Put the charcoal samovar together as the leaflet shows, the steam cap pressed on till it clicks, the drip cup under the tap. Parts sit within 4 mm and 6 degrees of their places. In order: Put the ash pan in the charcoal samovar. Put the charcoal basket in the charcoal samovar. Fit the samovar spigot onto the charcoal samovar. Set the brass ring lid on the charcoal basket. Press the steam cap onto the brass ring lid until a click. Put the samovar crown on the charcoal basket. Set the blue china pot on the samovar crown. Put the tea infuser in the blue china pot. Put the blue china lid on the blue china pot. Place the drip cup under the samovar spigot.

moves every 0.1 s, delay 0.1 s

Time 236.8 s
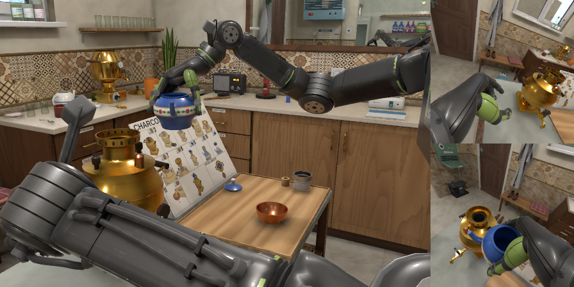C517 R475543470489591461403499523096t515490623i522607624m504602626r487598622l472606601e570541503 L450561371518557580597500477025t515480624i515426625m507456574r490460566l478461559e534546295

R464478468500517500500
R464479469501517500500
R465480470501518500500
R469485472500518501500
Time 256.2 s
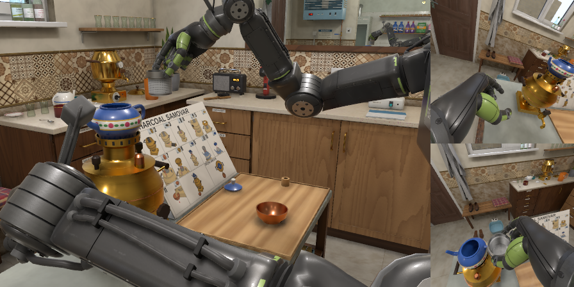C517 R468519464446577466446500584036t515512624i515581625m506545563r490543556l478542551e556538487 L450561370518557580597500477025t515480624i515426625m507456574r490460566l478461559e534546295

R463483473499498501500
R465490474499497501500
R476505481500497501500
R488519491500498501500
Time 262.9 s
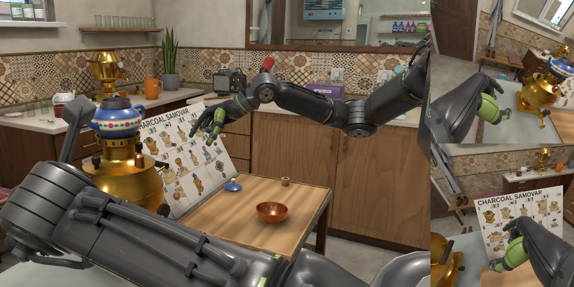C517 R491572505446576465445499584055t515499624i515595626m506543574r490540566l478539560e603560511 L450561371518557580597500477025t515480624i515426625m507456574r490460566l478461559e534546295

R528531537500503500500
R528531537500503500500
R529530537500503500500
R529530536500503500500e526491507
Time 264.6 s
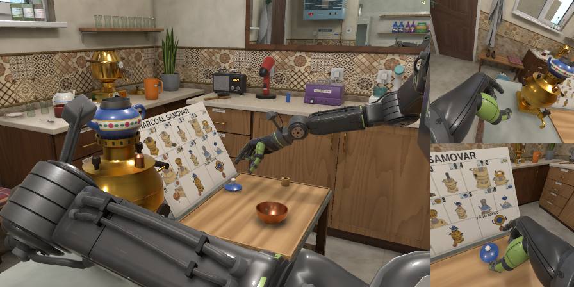C517 R524608550442577472456500590055t515499624i515595626m506543574r490540566l478539560e633554517 L450561371518557580597500477025t515480624i515426625m507456574r490460566l478461559e534546295

hold
hold
R500501498
R499501497
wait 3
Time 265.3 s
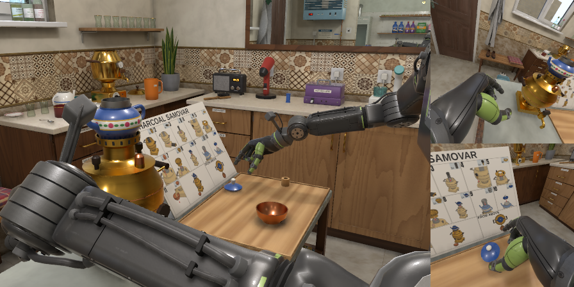C517 R523609550442577472456500590055t515499624i515595626m506543574r490540566l478539560e633555517 L450561371518557580597500477025t515480624i515426625m507456574r490460566l478461559e534546295

R499503498t500510500i500492500
R497507496t500512500i500490500
R495509495500499501500t500511500i500490500
R495509494t500511500i500491500
R495509495t500509500i500490500
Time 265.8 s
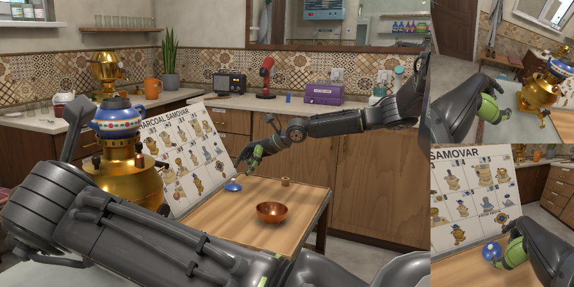C517 R522611548442576472456500590039t515510624i515585626m506543574r490540566l478539560e631557516 L450561371518557580597500477025t515480624i515426625m507456574r490460566l478461559e534546295

R495509496t499500500i500499500
R495509496t500506499i500494499m500500499r500501499l501500499
R495509496t500498500i500498500m500500501r500501500l501500500
R494509496t500504500i500492499m500501500l500500499
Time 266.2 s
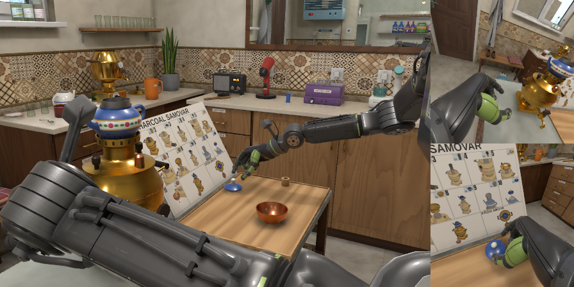C517 R519614547442576471456500590030t515516624i515578626m506543574r490540566l479539560e629560514 L450561371518557580597500477025t515480624i515426625m507456574r490460566l478461559e534546295

R494509497t500501500i500499500m500500501r500500501l500500501
R495509496t500506499i500494499m500500499r500499500l500500499
R495508496t500501500i500501500m500500501l500500501
R497505498t500499500i500502500
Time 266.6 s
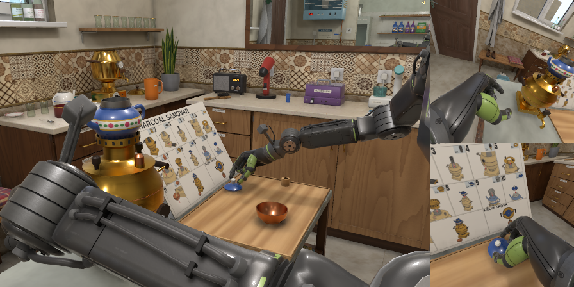C517 R516618545442576471455500590021t515521624i515571625m506543573r490540566l479539559e625564512 L450561371518557580597500477025t515480624i515426625m507456574r490460566l478461559e534546295

hold
hold
Rl500500499
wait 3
R501500501
hold
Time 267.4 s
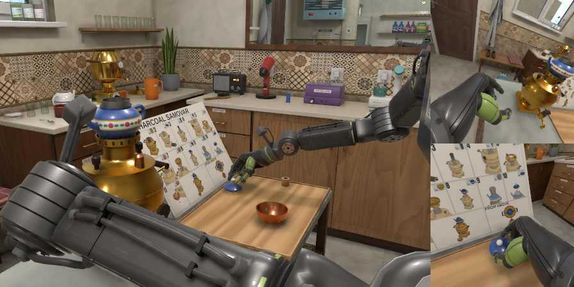C517 R515619545442576472456500590025t515519624i515574625m506544575r490540566l478539559e624564512 L450561371518557580597500477025t515480624i515426625m507456574r490460566l478461559e534546295

hold
hold
Rt500505500i500496500
hold
Ri500496500
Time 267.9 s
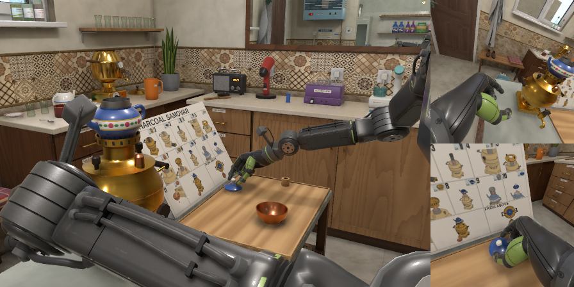C517 R515619545442576472456499590020t515523624i515572625m506544575r490540566l478539559e624564512 L450561371518557580597500477025t515480624i515426625m507456574r490460566l478461559e534546295

Rt500503500i500496500
Rt500503500i500496500
Rt500503500i500496500
Rt500503500i500496500
Rt500503500i500496500
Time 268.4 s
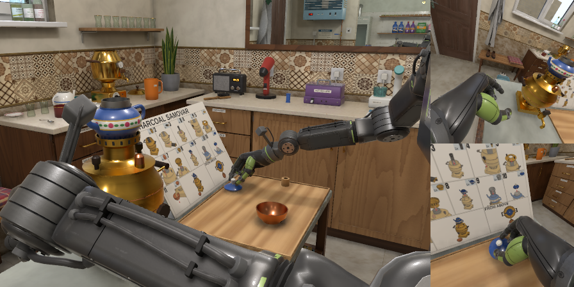C517 R515619545442576472456499590014t515526624i516567625m506544575r490540566l478539559e624564512 L450561371518557580597500477025t515480624i515426625m507456574r490460566l478461559e534546295

Rt500504500i500496500
Rt500504500i500496500
Rt500504500i500495500
Rt500504500i500495500
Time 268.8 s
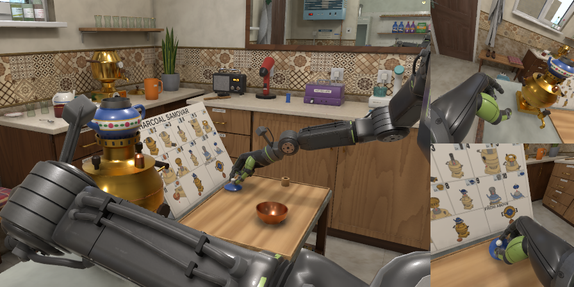C517 R515619545442576472456500590007t515531624i516562625m506544575r490540566l478539559e624564512 L450561371518557580597500477025t515480624i515426625m507456574r490460566l478461559e534546295

Rt499504500i500495500
Rt499500500i500498500
R501501499t500504499i501494498m500500498r500501499l501500499
Rt501508497i502491496m500500497r500500497l501500497
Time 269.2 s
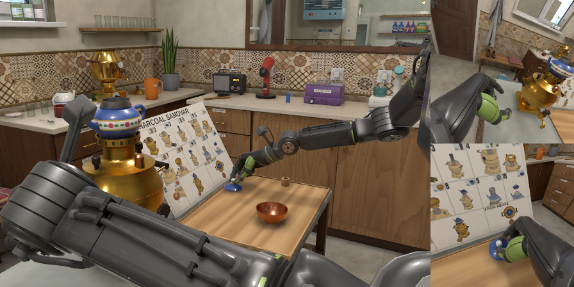C517 R515619545442576472456499590004t515532625i516559626m506544574r490540565l478539559e625564512 L450561371518557580597500477025t515480624i515426625m507456574r490460566l478461559e534546295

Ri501492497m500500497
Rt501510497i501492497m500500497r500500497l501500497
Ri501492498m500500497r500500497
Rm500500497r500500497l500501498
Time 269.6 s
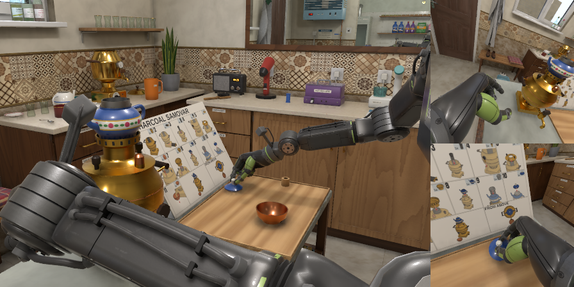C517 R515619545442576471456500590003t515533624i516558625m506544570r490540561l479539556e625564512 L450561371518557580597500477025t515480624i515426625m507456574r490460566l478461559e534546295

Rt501509498m500500497r500500497l500500498
R501493500
R501480500m500500497r500501498l500501498e505488508
R498465498
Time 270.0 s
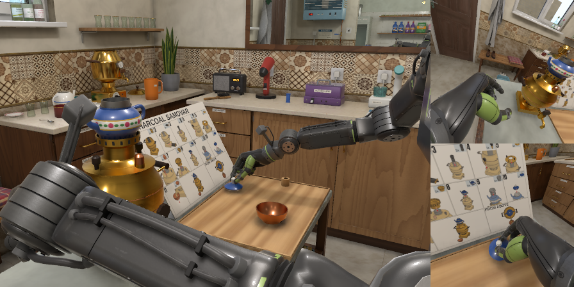C517 R516615545442576472456500590003t515533624i516559626m506544567r490540559l479540553e626562513 L450561371519557580597500477025t515480624i515426625m507456574r490460566l478461559e534546295

R495455492500499500500m500500497r500501498l500501498
R490452485500498500500
R484453478500498500500m500501497r499501499l500501499
R480458472500498500500
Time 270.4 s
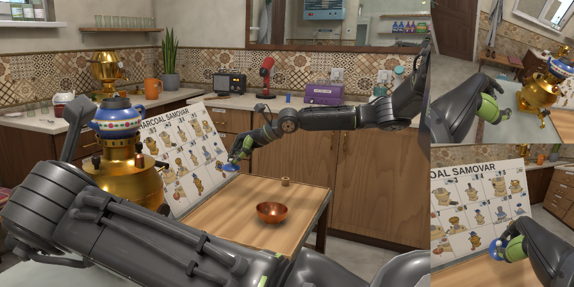C517 R511595539442576471454499589003t515533624i516559626m506544564r490541557l478541551e626556517 L451561371518557580597500477025t515480624i515426625m507456574r490460566l478461559e534546295

R478460469500498500500
R478461468499498500500r500502499
R478461467499498500500
R478461467500498500500
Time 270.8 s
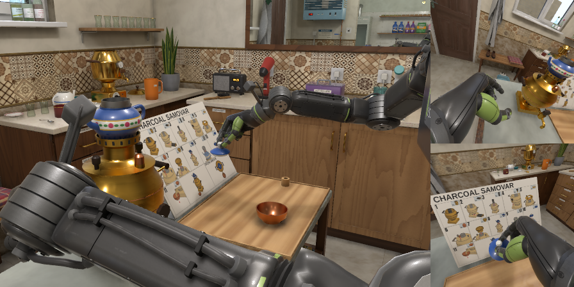C517 R503580527443576469452500588004t515533624i516559626m506545563r490542556l478542551e621557517 L450561371519557580597500477025t515480624i515426625m507456574r490460566l478461559e534546295

R478462468500498500500e468496499
R477462468e465494498
R478462468500498500500
R478461467500497500500
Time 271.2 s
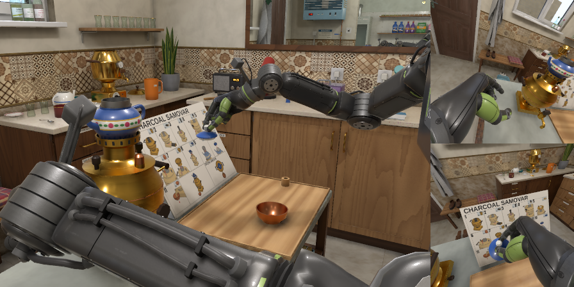C517 R493563513444576468450500587004t515533624i516559626m506545563r490543556l478542551e607555516 L450561371519557580597500477025t515480624i515426625m507456574r490460566l478461559e534546295

R477462467
R477463467499498500500
R477465466
R476467465500498501500
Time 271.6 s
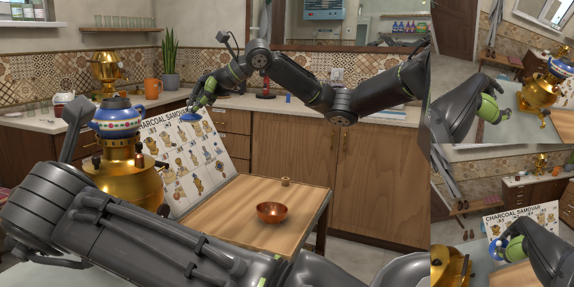C517 R483547499445576466447500585004t515533624i516559626m506545563r490543556l478542551e590552512 L450561371518557580597500477025t515480624i515426625m507456574r490460566l478461559e534546295

R475469463
R474470462500498500500
R473472462
R473473462500499500500e463473475
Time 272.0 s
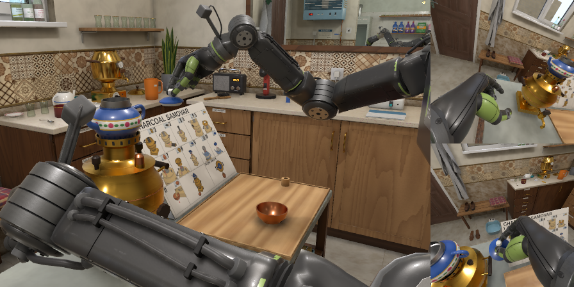C517 R472533483446576465445500584004t515533624i516559626m506545563r490543556l478542551e573545503 L450561371518557580597500477025t515480624i515426625m507456574r490460566l478461559e534546295

R474473461500499501500
R475473462500498501500
R474473461
R474475462499498500500
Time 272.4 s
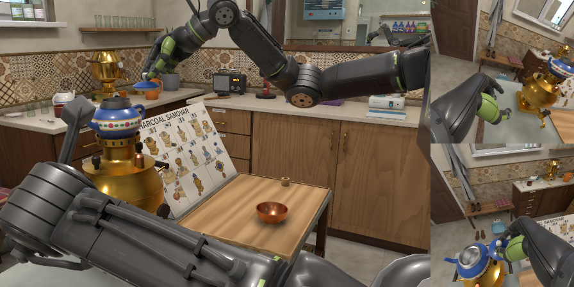C517 R459520464446576464443499582004t515533624i516559626m506545563r490543556l478542551e555531488 L450561370519557580597500477025t515480624i515426625m507456574r490460566l478461559e534546295

R473478461499498500500
R479490469500498501500
R487508480
R495519492
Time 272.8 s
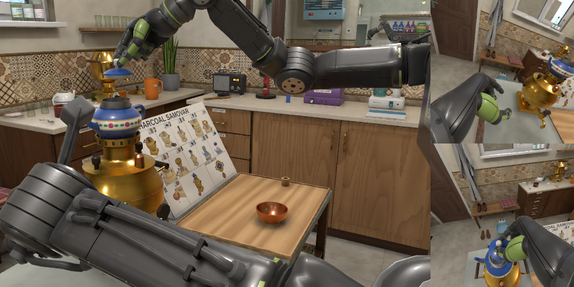C517 R450515451448576462441499581004t515533624i516559626m506545563r490543556l478542551e548523477 L450561370519557580597500477025t515480624i515426625m507456574r490460566l478461559e534546295

R499518499
R502511501
hold
R502501500500499500500
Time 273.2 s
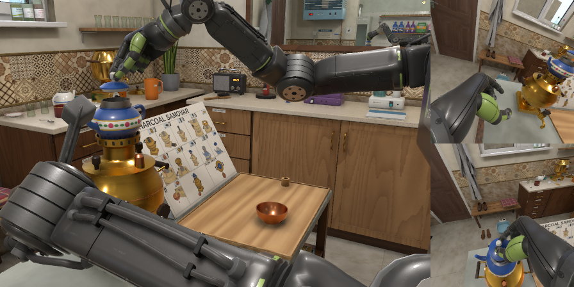C517 R449521449447576462441499581004t515533624i516559626m506545563r490543556l478542551e549528475 L450561371519557580597500477025t515480624i515426625m507456574r490460566l478461559e534546295

hold
hold
hold
hold
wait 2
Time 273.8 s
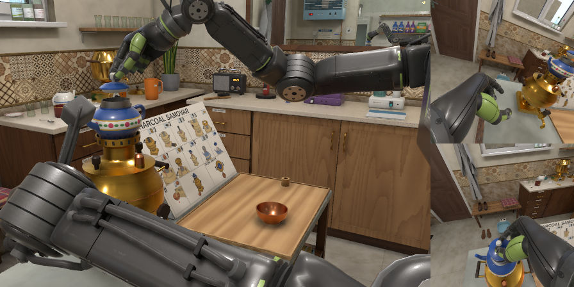C517 R449521449448576462440499580004t515533624i516559626m506545563r490543556l478542551e549527476 L450561370519557580597500477025t515480624i515426625m507456574r490460566l478461559e534546295

R503500502
hold
R502501501
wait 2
R502506499501500501500
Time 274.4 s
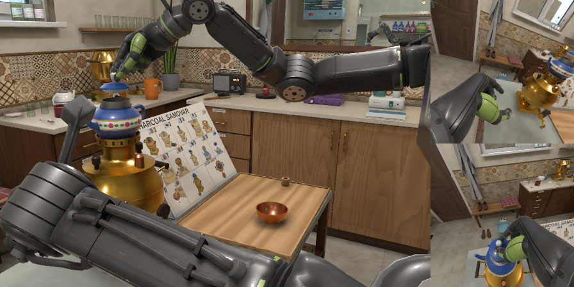C517 R449521450448576462440499580004t515533624i516559626m506545563r490543556l478542551e549528476 L450561371519557580597500477025t515480624i515426625m507456574r490460566l478461559e534546295

R502511498502500502500e502505502
R502512499
R502509501
R501508501
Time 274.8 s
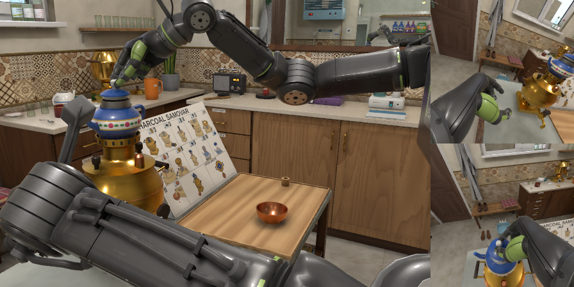C517 R449525449447576463440497580004t515533624i516559626m506545563r490543556l478542551e549530477 L450561370518557580597500477025t515480624i515426625m507456574r490460566l478461559e534545295

R501508501
R502506501
hold
hold
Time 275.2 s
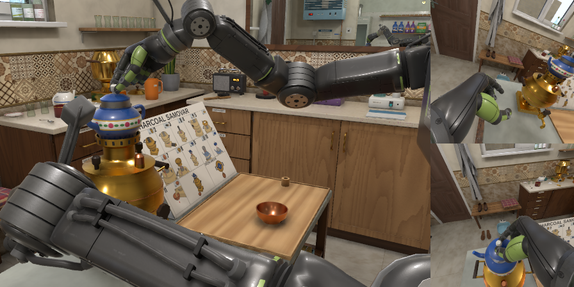C517 R449527449446576463440497580004t516533624i516559626m506545563r490543556l478542551e550532477 L450561370519557580597500477025t515480624i515426625m507456574r490460566l478461559e534546295

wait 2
Rt500505499i500496499
Rt499500500i499500500
Rt500498500i500502500
Rt500496500i500504500
Rt500490500i500511500m500500502r500499502l500499501
Rt500479500i500522500m500497504r500497503l500500503
Rt500470500i500530500m500500505r500498506l500499504
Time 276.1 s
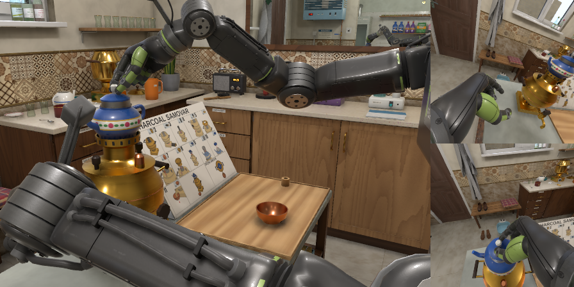C517 R449527449447576463440497580016t516525625i516567626m506545564r490542557l478541552e550532477 L450561371519557580597500477025t515480624i515426625m507456574r490460566l478461559e534546295

Rt500468499i500530499m500500506r500499504l501497504
Rt500478498i500520498m500500506l501498505
Rt500488498i500512498m500500505r500500502
Rm500500504r500500502
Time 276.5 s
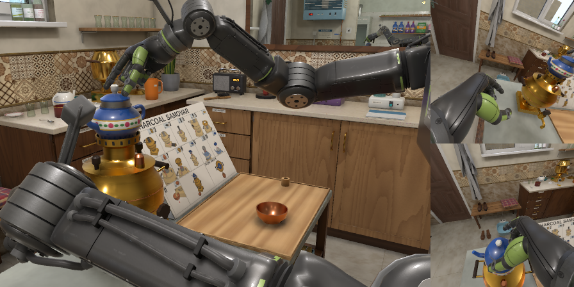C517 R449527449447576463440497580066t516491624i515601625m507544571r490540562l479539557e550532477 L450561371519557580597500477025t515480624i515426625m507456574r490460566l478461559e534546295

Rr500500502l500500502
Rr500500502l500500501
Rr500500502
Rr500500502
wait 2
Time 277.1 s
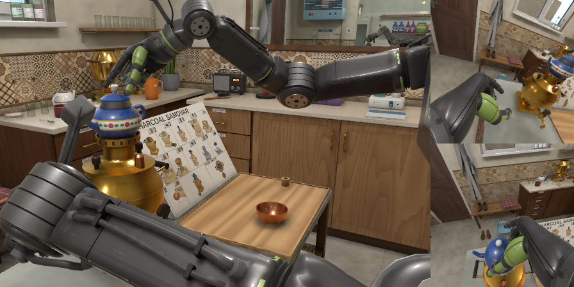C517 R449527449447576463440497580072t515488623i515605624m506544574r490540566l478539560e550532477 L450561370519557580597500477025t515480624i515426625m507456574r490460566l478461559e534546295

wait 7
R503497502
R506492504
R509489506
R511489506
R518496509500501499500
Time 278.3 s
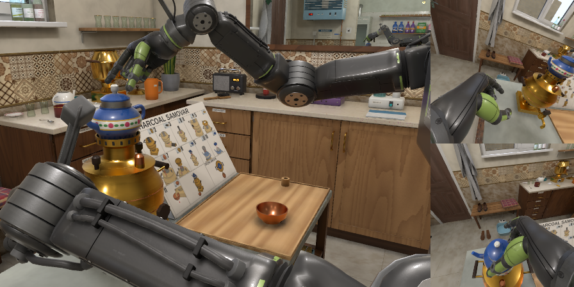C517 R450524450446576463440497580072t515488623i515605624m506544574r490540566l478539560e550531478 L450561370519557580597500477025t515480624i515426625m507456574r490460566l478461559e534546295

R531510514501503498500
R541522518501504498500
R544527520501504498500e524526527
R545529520501504497500e526523527
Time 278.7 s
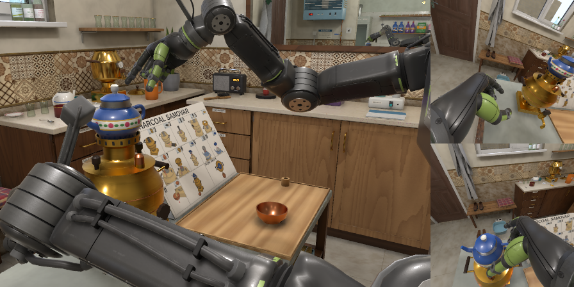C517 R462527455446577466443497582072t515488623i515605624m506544574r490540566l478539560e555537486 L450561370519557580597500477025t515480624i515426625m507456574r490460566l478461559e534546295

R545530519501504497500
R545530519501504497500
R544529519501504496500
R543530519501504496500
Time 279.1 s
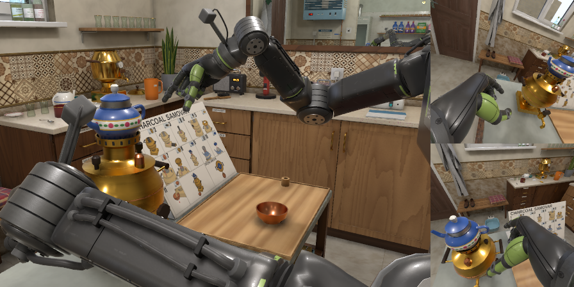C517 R483541465447580471449498586072t515488623i515605624m506544574r490540566l478539560e572550499 L450561370519557580597500477025t515480624i515426625m507456574r490460566l478461559e534546295

R542533518501504497500
R541535518501504497500e538515518
R540537518501504497500e541513518
R539538517501504497500e542512515
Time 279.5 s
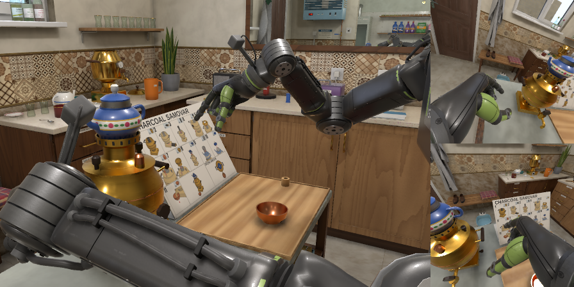C517 R498553472449582474454499589072t515488623i515605624m506544574r490540566l478539560e584556505 L450561370519557580597500477025t515480624i515426625m507456574r490460566l478461559e534546295

R537540516501504497500e542510512
R536541515501504497500e542507511
R535542515501505497500e542505509
R535541515501505497500e542501508
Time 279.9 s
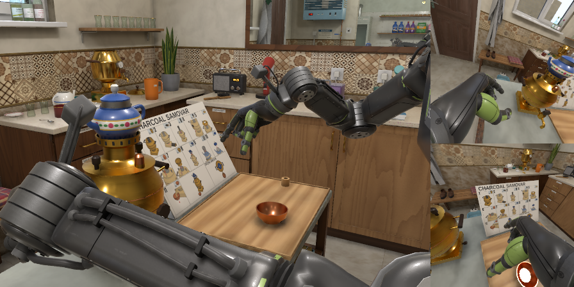C517 R514570479451584479459500591072t515488623i515605624m506544574r490540566l478539560e603561511 L450561371518557580597500477025t515480624i515426625m507456574r490460566l478461559e534546295

R535541515501504497500
R535541515501504497500
R535542515502504497500
R534541515502504497500
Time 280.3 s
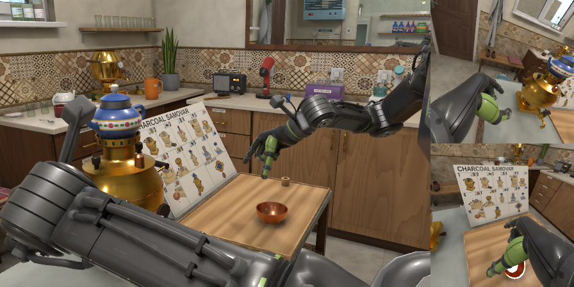C517 R530590486454587483466500594072t515488623i515605624m506544574r490540566l478539560e626560514 L450561371518557580597500477025t515480624i515426625m507456574r490460566l478461559e534546295

R535541515501504497500
R530535513501503498500e524487505
R522526510501503498500
R514516506
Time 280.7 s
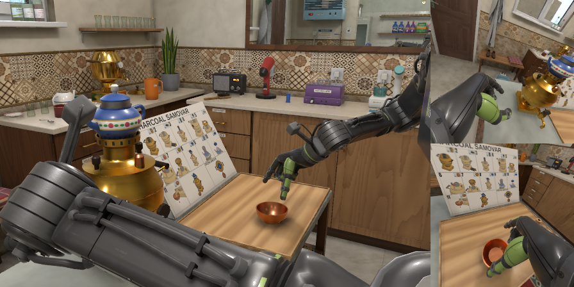C517 R542604492456589487471500596072t515488623i515605624m506544574r490540566l478539560e635556516 L450561371518557580597500477025t515480624i515426625m507456574r490460566l478461559e534546295

R506507502
hold
hold
hold
hold
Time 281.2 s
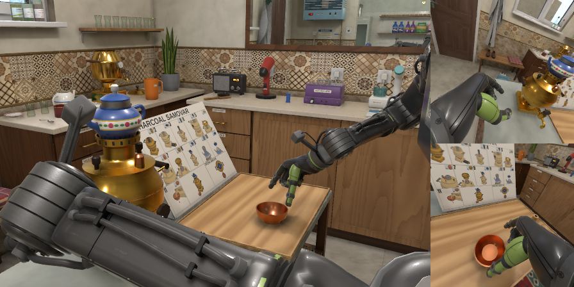C517 R545608493457589488472500596072t515488623i515605624m506544574r490540566l478539560e638555516 L450561371518557580597500477025t515480624i515426625m507456574r490460566l478461559e534546295

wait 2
R500501499
hold
R500501499
hold
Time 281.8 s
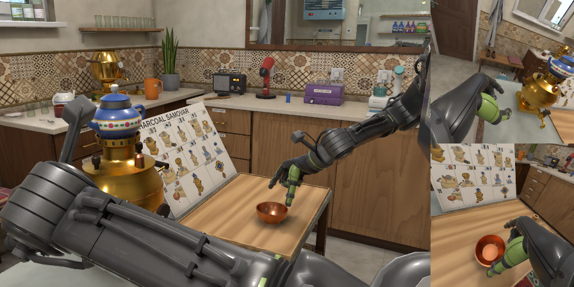C517 R545608493457589488472500596072t515488623i515605624m506544574r490540566l478539560e637556516 L450561371518557580597500477025t515480624i515426625m507456574r490460566l478461559e534546295

hold
R499506498499500501500
R497511496
R496514495
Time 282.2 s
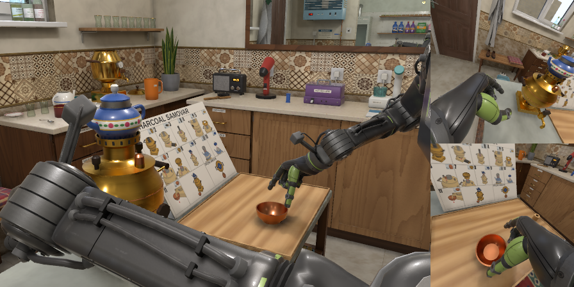C517 R544610492456589487472500596072t515488623i515605624m506544574r490540566l478539560e637556515 L450561371518557580597500477025t515480624i515426625m507456574r490460566l478461559e534546295

R496514496500499501500
R495514498
R496513498
R496511498
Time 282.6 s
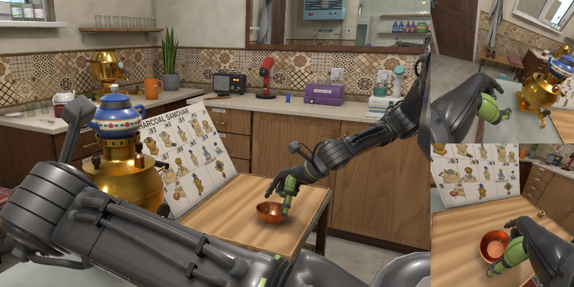C517 R542616491456589487472500596072t515488623i515605624m506544574r490540566l478539560e636562512 L450561371518557580597500477025t515480624i515426625m507456574r490460566l478461559e534546295

R497510499
R498507499
hold
hold
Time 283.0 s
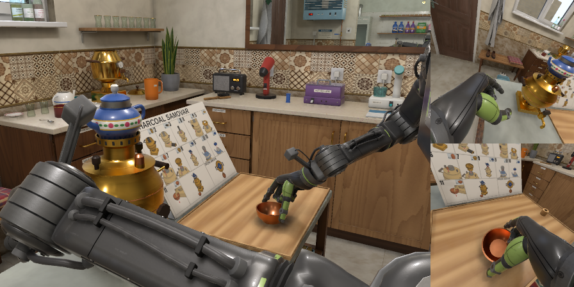C517 R541618490456589487472500596072t515488623i515605624m506544574r490540566l478539560e635564511 L450561371518557580597500477025t515480624i515426625m507456574r490460566l478461559e534546295

hold
Rt500511501i500484501
hold
Rt500513501i500493501
Rt500503501i500499501
Rt500509502i500490502m500500497r500500498l501500498
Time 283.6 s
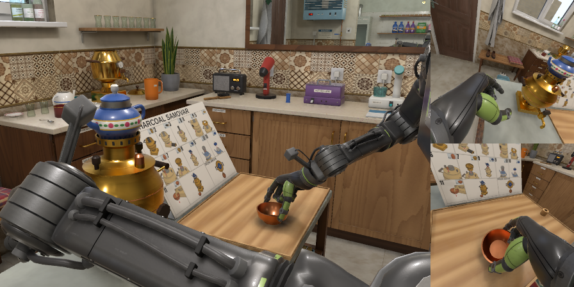C517 R541619490456589487472500596058t515496624i515594625m506544574r490540566l478539560e635564510 L450561371518557580597500477025t515480624i515426625m507456574r490460566l478461559e534546295

Rt501514503i501481502r500500497
Rt501516502m500500497r500500497l501500497
Rt501518501i501482500m500500497r500500497
Ri500483500m500500497r500500497l501500497
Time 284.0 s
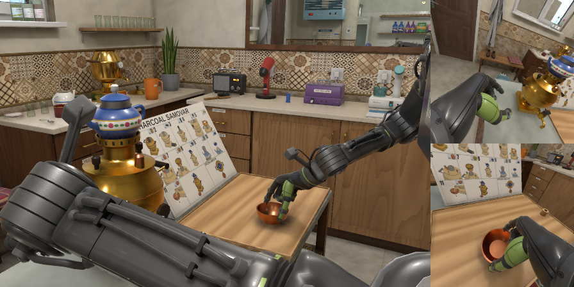C517 R541618490456589487472500596057t516497625i516593626m507544570r490540562l479539556e635564511 L450561371518557580597500477025t515480624i515426625m507456574r490460566l478461559e534546295

Rt500518501m500500497r500500497
Rm500500497r500500497l500500498
R500496500i501483501m500500497r500500497l500500498
R500489499
R491488490m500500497r500501498l500501498
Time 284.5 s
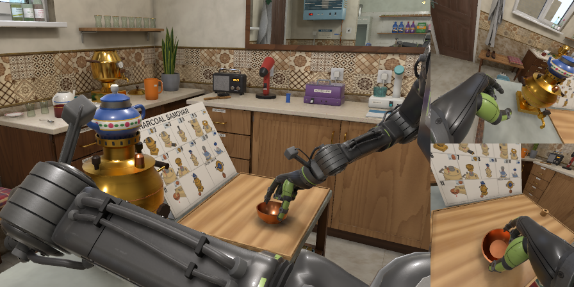C517 R540617490456589487472500596056t515497625i515593626m507544566r491540559l479539553e635564511 L450561371518557580597500477025t515480624i515426625m507456574r490460566l478461559e534546295

R477493474500498500500e474519488
R467498462499497500500e462528479
R463500459499497500500m500501499r499501499l500501499e458529473
R463502459500497500500e458526470
